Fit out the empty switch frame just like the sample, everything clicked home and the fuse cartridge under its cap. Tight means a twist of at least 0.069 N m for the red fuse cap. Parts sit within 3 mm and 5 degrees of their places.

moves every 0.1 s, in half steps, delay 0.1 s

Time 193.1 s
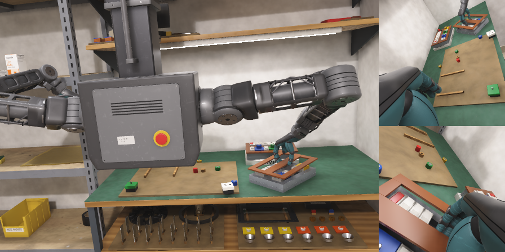C512 R593612571501600501435499576032t515523624i523570625m507570625r490543556e606525474 L379551577499600500408499461096t515512623i521394624m504394625r487393622e326516487

hold
R498504501495502507500
R498510501492504509500
R498514501
R500514500497500503500
hold
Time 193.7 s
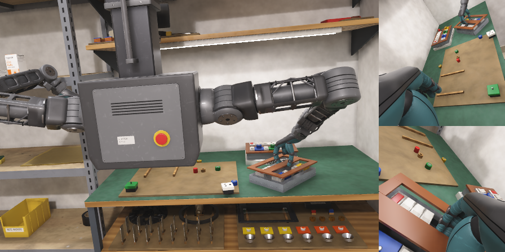C512 R593614571497600498437499578032t515524624i523571625m507570625r490543556e606527476 L379551577499600500408499461096t515512623i521394624m504394625r487393622e326516487

hold
hold
R501508502
R501516502
R500522500501500502500
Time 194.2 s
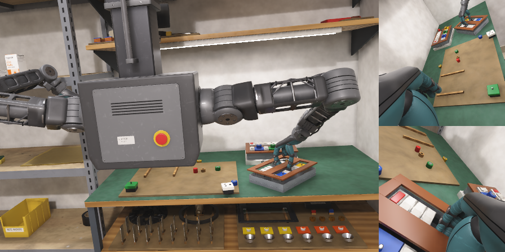C512 R593616571496600497437499577032t515524624i523571625m507570625r490543556e607527476 L379551577499600500408499461096t515512623i521394624m504394625r487393622e326516487

R502522499
hold
R500518497t502527492i499488498m499488497
Rt502529490i499487497m499487496
Rt502530490i498486497
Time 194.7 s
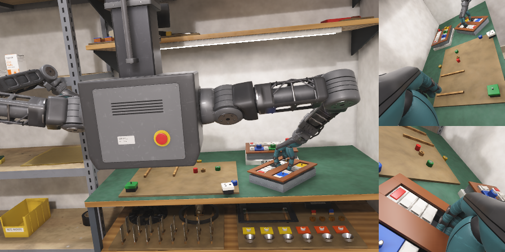C512 R593618571495600498436498577031t516524624i524570625m507570624r490543556e607528477 L379551577499600500408499461096t515512623i521394624m504394625r487393622e326515487

R499514498t502529491
R499504498i498487497
R499492498
R500482500t502527491
R500474500t502525492i499488497m499488496
Rt502524493i499489497m499489497
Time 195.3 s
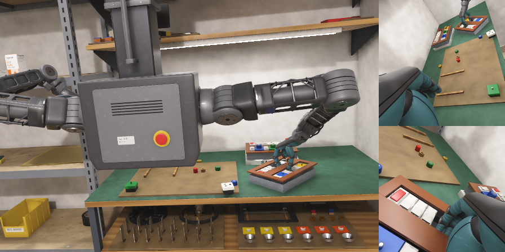C512 R593616571495600498436498577032t516524624i524571625m507570625r490543556e607528477 L379551577499600500408499461096t515512623i521394624m504394625r487393622e326516487

R500498500t502523494
R500504500t502522494i499489498
Rt502521494m500490497
Ri499490498
Rt501520495
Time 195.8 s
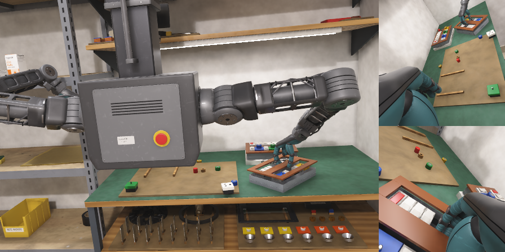C512 R593615571495600498436499577032t516524624i524571625m506570625r490543556e607527476 L379551577499600500408499461096t515512623i521394624m504394625r487393622e326516487

R500500500t501519495i499491498m500491497
R503502500498500504500
R503504500499498508500
hold
R500502500500500503500
